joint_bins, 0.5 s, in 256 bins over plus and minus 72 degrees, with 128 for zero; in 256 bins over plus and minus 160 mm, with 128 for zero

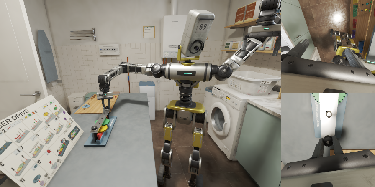R joints 37 94 -44 98 -88 82 -31, 342 -514 105, 0 0 -100, 59 -81 0, 26. L joints 24 141 12 103 149 -110 19, 229 332 466, 0 0 -100, 0 -100 0, 110. Torso joints 465. Base. Camera 1071 85 507, -87 -39 -32, -40 92 -3

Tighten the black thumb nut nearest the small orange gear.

126 128 130 128 129 127 233 0 128 128 128 128 128 128 128 255 128 128 128 128
